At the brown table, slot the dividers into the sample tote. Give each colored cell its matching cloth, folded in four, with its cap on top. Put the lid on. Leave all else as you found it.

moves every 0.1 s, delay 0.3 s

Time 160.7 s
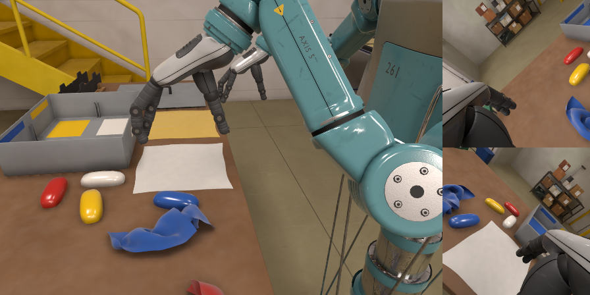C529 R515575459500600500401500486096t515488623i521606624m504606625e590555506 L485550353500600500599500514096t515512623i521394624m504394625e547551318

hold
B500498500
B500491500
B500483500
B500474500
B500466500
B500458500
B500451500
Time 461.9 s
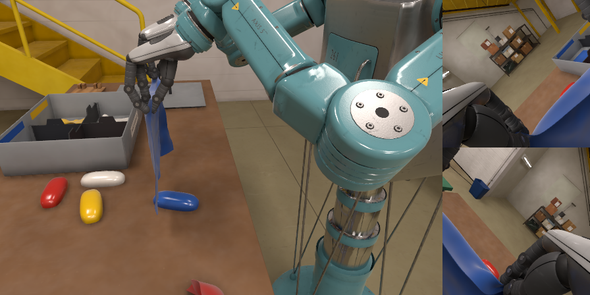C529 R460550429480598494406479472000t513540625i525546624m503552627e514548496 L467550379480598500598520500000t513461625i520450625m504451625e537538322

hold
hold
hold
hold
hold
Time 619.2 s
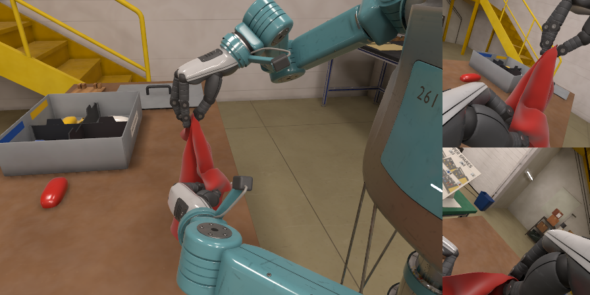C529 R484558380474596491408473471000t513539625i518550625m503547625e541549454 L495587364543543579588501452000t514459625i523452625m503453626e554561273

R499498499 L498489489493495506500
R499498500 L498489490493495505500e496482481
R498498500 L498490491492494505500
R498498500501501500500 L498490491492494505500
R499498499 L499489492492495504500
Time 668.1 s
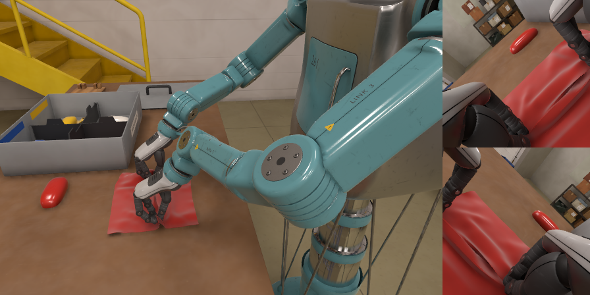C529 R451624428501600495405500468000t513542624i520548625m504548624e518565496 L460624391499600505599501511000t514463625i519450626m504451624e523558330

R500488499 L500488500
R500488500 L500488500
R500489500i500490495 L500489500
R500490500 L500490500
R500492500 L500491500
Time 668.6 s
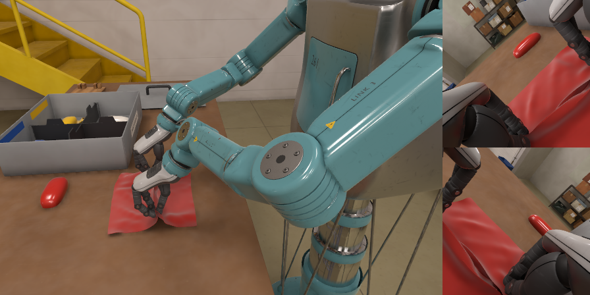C529 R451619428501600495405500468000t513542624i520548625m504548624e518563497 L460619391498600505599501511000t514463625i519450626m504451625e523556329

R500494500 L500493500
R500496500
hold
L500500500
hold
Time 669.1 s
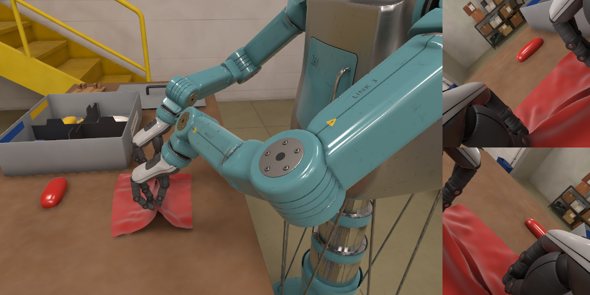C529 R451614428501600495405499468000t513543623i522548625m504548624e517562498 L460614391498600505599501511000t514463625i519450626m504451625e522555328

hold
R499498500t503512495i499493497m500500499 L500501498
R498497500501501500500t502497499i500508501m500510501 L501502496500499500500
R498494500t502479502i500521502m499521502 L502503493
R497492499501502500500t501474502i499524501m499523502 L503504490500499499500
R496490500501502500500i499519500m501515500 L503506488500498499500e503499491
R496489499501503501500i499510499m501509499 L504507486e503499491
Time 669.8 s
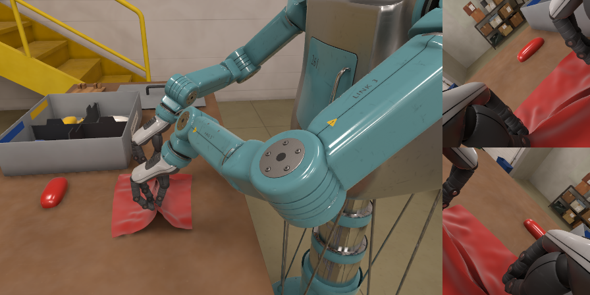C529 R451613428501600496405500469000t514544623i522550625m504551624e516562498 L460614390499600505599501512000t514463625i519450626m504451625e522555327

R496488500502503501500 L504507486499498500500
R495488499502503500500m500503500 L505508485498498499500
R495488498502503500500 L505509486498498499500
R495489498501503500500 L504509486498497500500
R496490498501503500500 L504508488498498500500
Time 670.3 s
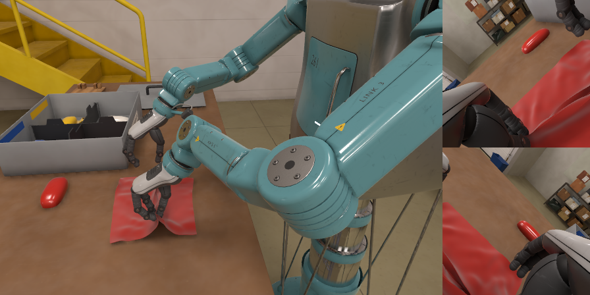C529 R449608428500600498404500473042t515518625i521575626m504575625e514560496 L462617384499600505599500514000t514463625i519450626m504451625e524555323

R497491498501503500500 L504507491498498500500
R497494498 L503505493
R498496499500501500500 L502503495499499499500
L501502497
hold
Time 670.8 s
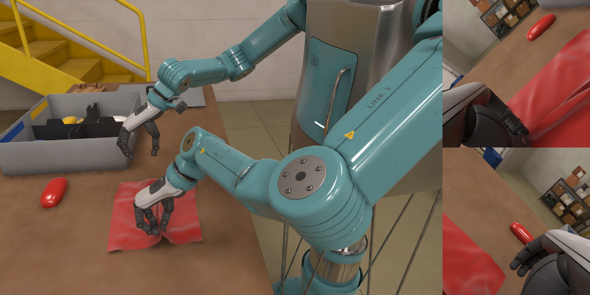C529 R447602427500600500402500478043t515517625i521576625m504576625e512559494 L464621377500600501598500518000t514463625i519450625m504451625e527556320

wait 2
Lt503482493i500511495m500502498
Lt502497498i502495501m500490501
Lt502514500i502480501m500480501
Lt501521500i501478500m500477501
Li500482499m500482500
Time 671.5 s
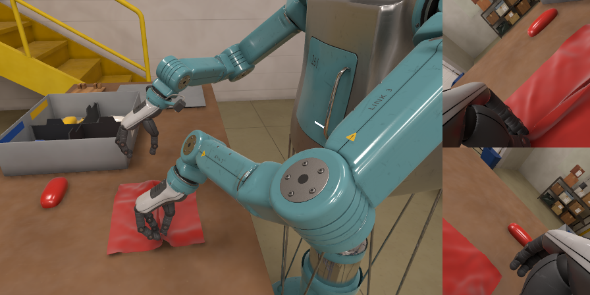C529 R446601427500600500402500479043t515517625i521576625m504576625e511559493 L465622376501600500598499519000t514463625i519450626m504451624e527557319

Li500489499m500491500
hold
Lt500501500i500498500
hold
hold
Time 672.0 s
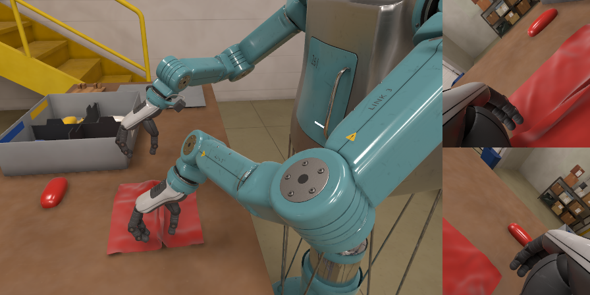C529 R446601427500600500402500479043t515517625i521576625m504576625e511559493 L465622376501600500598499519041t515482624i521426626m504425625e527557319

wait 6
L500495500
L500489500
L499483499
L498480497e495490493
L495477494e495487491
L491476488e496486489
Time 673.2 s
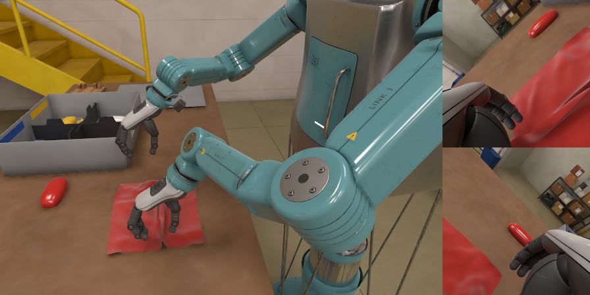C529 R446601427500600500402500479043t515517625i521576625m504576625e511559493 L465620376500600500598499519044t515483624i521424625m504424625e527556319

L488477483500500500500e497486487
L485478479
L485482480
L487486483
L491489488500500501500
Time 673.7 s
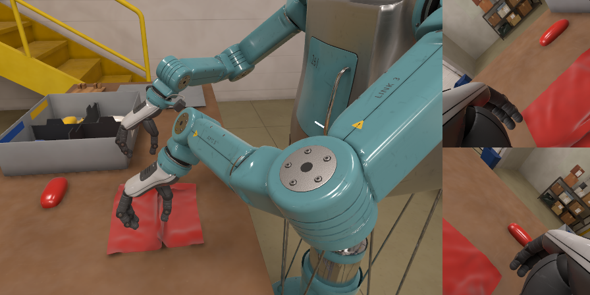C529 R446601427500600500402500479043t515517625i521576625m504576625e511559493 L461608371500600500598500519044t515483624i521424625m504424625e525550314

L494492491
L497496495
hold
hold
hold
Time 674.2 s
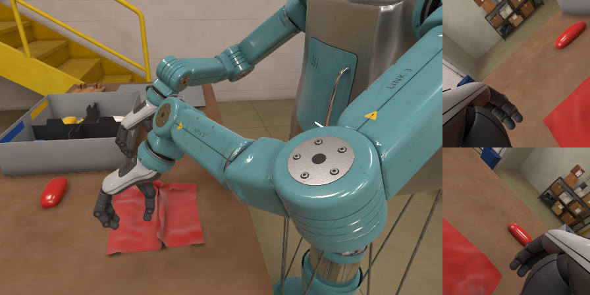C529 R446601427500600500402500479043t515517625i521576625m504576625e511559493 L455601363500600500598500519044t515483624i521424625m504424625e525545309

R499502499 L499502502
R497504498500501500500 L497505503
R495507498 L496508505
R494510498500502501500 L495510506
R493513498 L494512507
R492515497500502500500 L492515509
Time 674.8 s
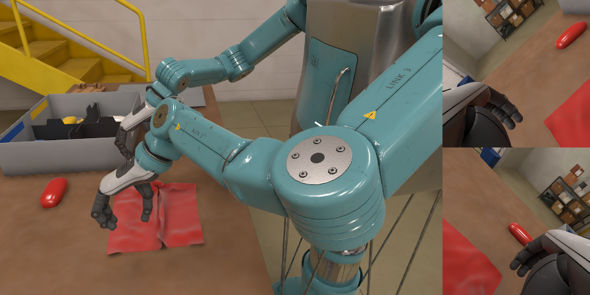C529 R445602427500600500402500480043t515517625i521576625m504576625e511559493 L454602364499600500598500519044t515483624i521424625m504424625e524545310

R489518497500503500500 L490517511500499500500
R488520496500503501500 L489519512
R489521496500502501500e498502488 L490521511
R491521497500502500500e498502489 L492522509
R494520498e500503491 L495521507
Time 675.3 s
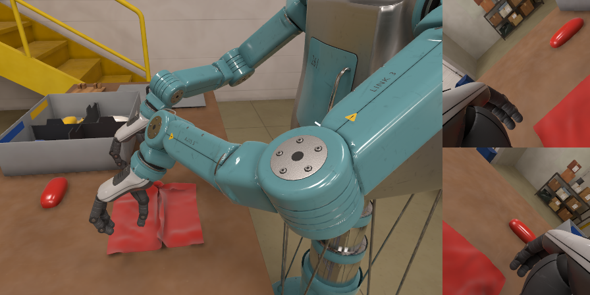C529 R441610425500600500401500484043t515517625i521576625m504576625e511561488 L450609368500600500598500520044t515483624i521424625m504424625e522549317

R498519499500501501500e502504493 L497519504
R499515500 L499516501
R500513500 L500514500
R500510500 L500511500
R500507500 L500507500
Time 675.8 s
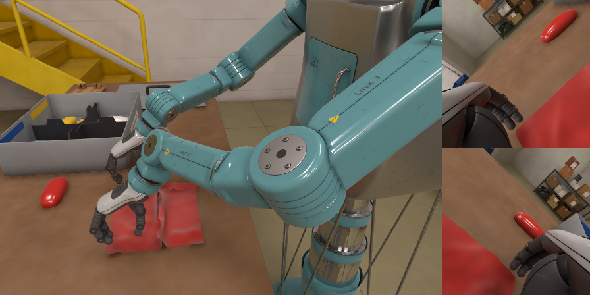C529 R437620424499600500401499486043t515517625i521576625m504576625e510563482 L447620372500600500598500520044t515483624i521424625m504424625e521553325

R500504500 L500503500
hold
hold
hold
R500500500 L500501500
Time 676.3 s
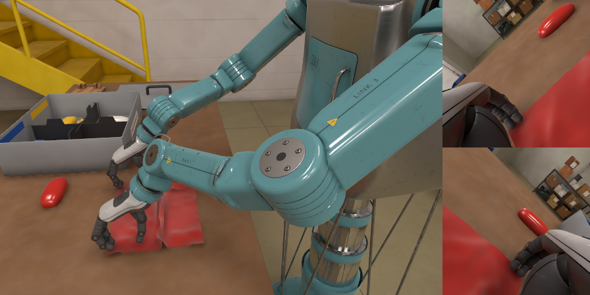C529 R437624424499600500401499486043t515517625i521576625m504576625e511564481 L447624372500600500598500520044t515483624i521424625m504424625e522554327

R500502500
R500503500 L500502500
R500503500
R500503500
R500503500 L500501501
R500504501
Rt501500499 L500502500
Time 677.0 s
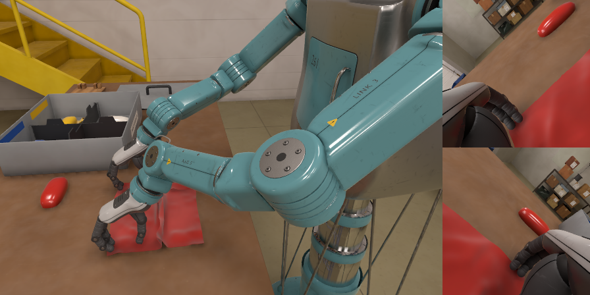C529 R437625424499600500401499486044t515517625i521576625m504576625e511564481 L447625372500600500598500520044t515483624i521424625m504424625e522555327

hold
R500503501 L500502500
Rt501501500
L500502500
Rt502501501 Lm500499500
Ri500501500 Li500499500
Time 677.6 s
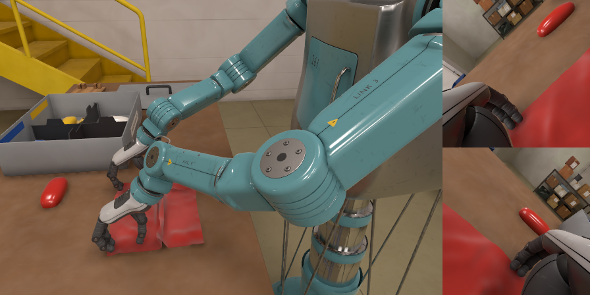C529 R437625424499600500401499486044t515517624i521576625m504576625e511564480 L447625372499600500598501520043t515483624i521424625m504424625e522555328

Rt502502501
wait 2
Rt501504500i500497500m500497500 Lt500497500i500503500m500502500
Rt500506500i500495500m500495500 L500503500t500495500i500505500m500505500
R500504500500500499500i500495500m500495500
Rt500506499i500495500m500495500 Lt500495500i500505500m500505500
R500503501t501506499i500495500m500495500 Li500505500m500505500
R500503501t501506500i500495500m500495500 Lt500496500i500505500m500505500
Ri500495500m500495500 L500503499t501495500i500505500m500505500
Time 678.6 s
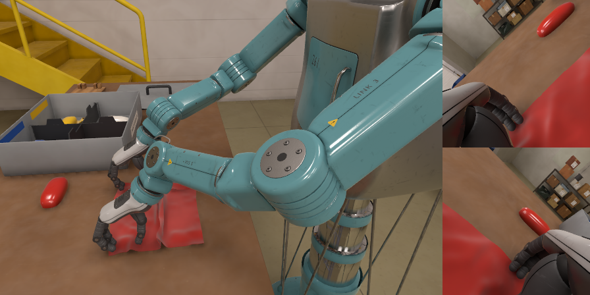C529 R437625424500600500401500486037t515520625i521572625m504572625e511564480 L447625372499600500598501520037t515480624i521427625m504428625e522555328

Rt500504500i500495500m500495500 Li500505500m500505500
R500504501t500505500i500495500m500495500 Lt500495500i500505500m500505500
Rt500506500i500495500m500495500 Lt500495500i500505500m500505500
Ri500495500m500495500 Lt500495500i500506500m500505500
Rt500506500i500494500m500495500 Lt500494500i500506500m500505500
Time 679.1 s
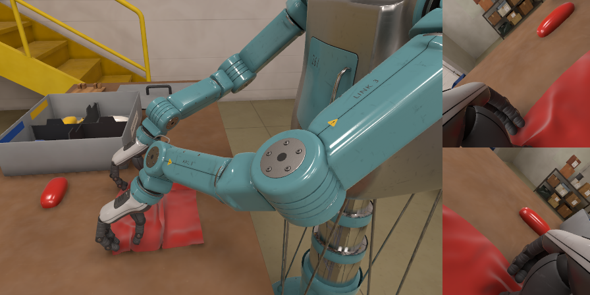C529 R437625424500600500401500486024t515526625i521565625m504564625e511564480 L447625372499600500598501520026t515475625i521434626m504435625e522555328

Rt500506500i500494500m500495500 Lt500494500i500506500m500505500
Rt500507500i500494500m500495500 Lt500494500i500506500m500505500
R500504501t500507500i500494500m500495500 Lt500494500i500506500m500505500
Rt500508499i500494499m500495500 L500503499t500493499i500507499m500505500
R500504501t501508499i500493498m500494499 L500503499499500500500t500493499i500507499m500505500
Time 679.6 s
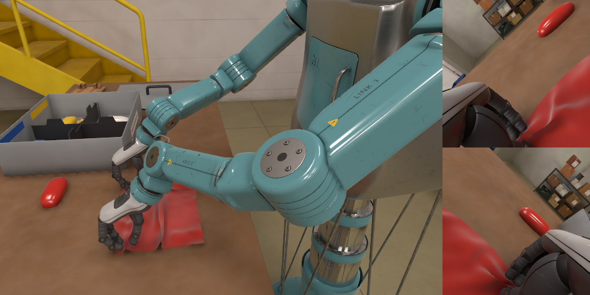C529 R437625424500600500401500486010t515532625i521557626m504556625e511564480 L447625372499600500598501520011t515469625i521442626m504443625e522555328

Rt501503499m500493499 Lt500492499i500506498m500506499
Rt501509497m500497498 Lt500494498i500503499m500502499
R501504501t502517495i499491497m501496497 L500503499t501486496i499507497m500504498
Rt503523492i498487495m501494496 Lt502479493i498512495m501506497
Rt503523491i498486494 Lt502477492i498514495m501507497
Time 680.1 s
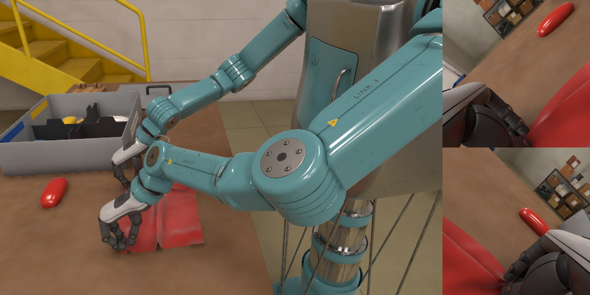C529 R437625424500600500401500486001t514535626i521552626m504551626e511564480 L447625372499600500598501520000t515465625i521449626m504450626e522555328

Rt503522492
Rt504522492
hold
hold
R501503501 L500502499
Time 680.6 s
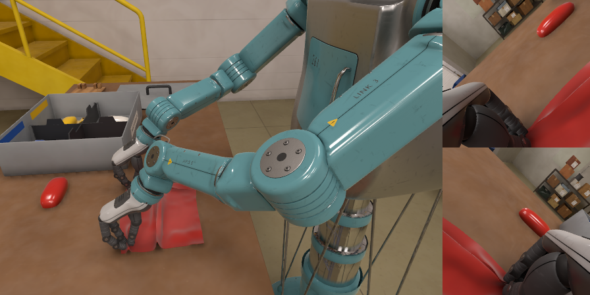C529 R437625424499600500401499486000t513538625i520551626m504551626e511564480 L447625372499600500598501520000t514464625i518450625m504450626e522555328

R501502501 L500501499
R501501501 L501499499
R501499501 L501498500
R501497501 L501496500
R501495501 L501494500
R501492501 L501492500
R502491500 L501491500
R502489500 L502490500
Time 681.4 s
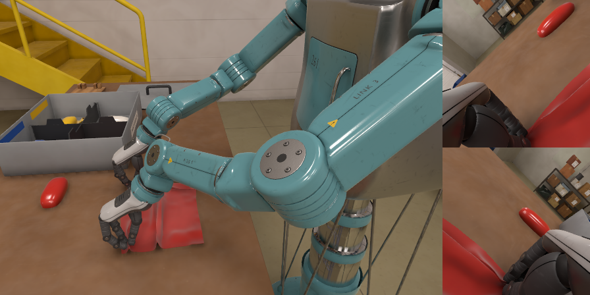C529 R438624424500600500401500486000t513538625i521552626m504551626e511564481 L448624372499600499598501520000t513464625i517450625m504450626e522555327

R502489500 L502489500
R502488500 L502488500
R502488501 L502488501
R502489501 L502489501
R502491500 L502491500
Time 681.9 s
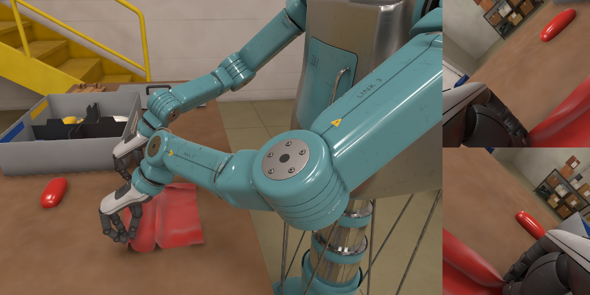C529 R438619424500600500401500486000t513538625i521552626m504551626e511563483 L448619372499600499598501520000t513464625i517450625m504450626e522553325

R502493499 L502493500
R501495500 L501495500i502514494
hold
R500499500 L500499500
hold
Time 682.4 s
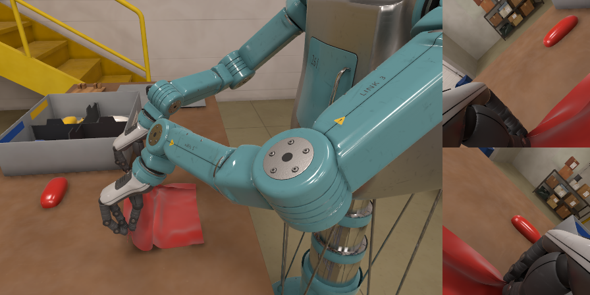C529 R440614424500600500401500486000t513538625i521552626m504551626e511562485 L449614372499600499598501520000t514464625i517450625m504450626e522552323

hold
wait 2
R501498500 L501498500
R501495500 L501495500
R502491501 L502491500
R503488501500500501500 L503488500500501500500
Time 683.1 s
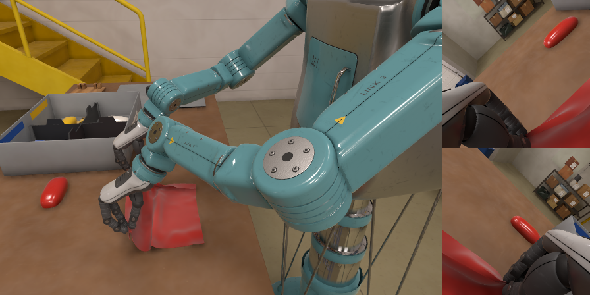C529 R440613424500600500401500486000t513538625i521552626m504551626e510562485 L450613372499600499598501520000t514464625i517450625m504450626e522552322

R504485501 L503484500e498492492
R505482500 L504481500500501501500e498491491
R505478500500499501500 L505478501500501501500
R506475501 L505476500500502501500
R506474501500499501500 L504474500
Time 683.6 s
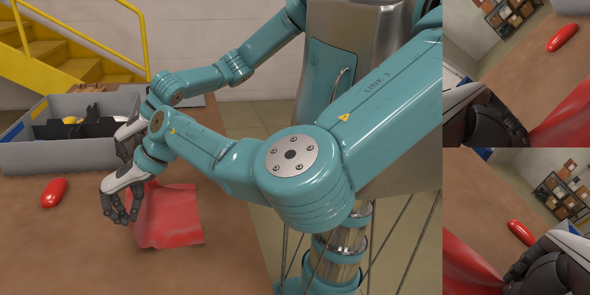C529 R441607425499600500401499486000t513538625i521552626m504551626e510561487 L451607372499600500598501519000t514464625i517450625m504450626e521550320

R505474500e495491507 L504475500500502501500
R503475500500499501500 L501475499
R501475500500499502500 L499474499500502501500
R499474499499499502500 L498474498500502501500
R498474498499499502500 L496474498499502502500e496486494
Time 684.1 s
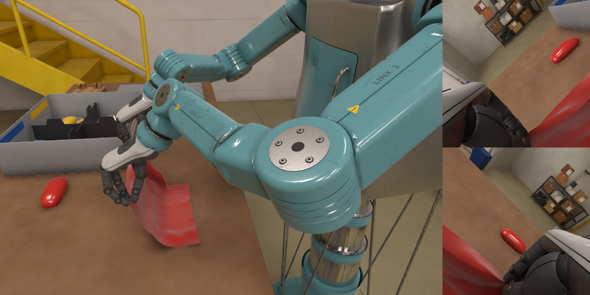C529 R444594425497600500401497485000t513538625i521552626m504551626e509558490 L453594372496600500599504516000t514464625i517450625m504450626e521545315

R497474498 L495475498499502502500
R497474499500499502500 L495474498500502502500
R497473498 L495474498500502502500
R497474498500499502500 L495475497500502502500
R495475498500499502500 L493475497500502502500
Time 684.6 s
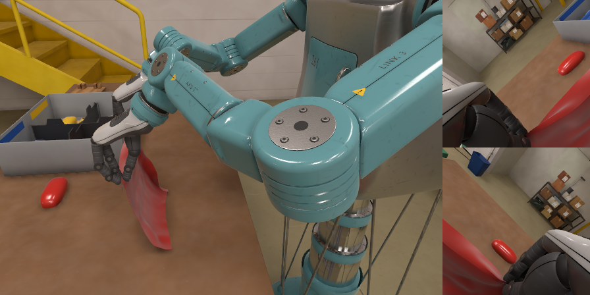C529 R443581424493600499402493483000t513538625i521552626m504551626e506554491 L451581371493600499599507512000t514464625i517450625m504450626e519539313

R493477498499499502500 L492477498499501502500
R491479498499500502500 L490480498499501502500
R490483498500500502500 L490483499500501502500
R490486499500500502500 L490486498500500502500
R492489499 L492489498
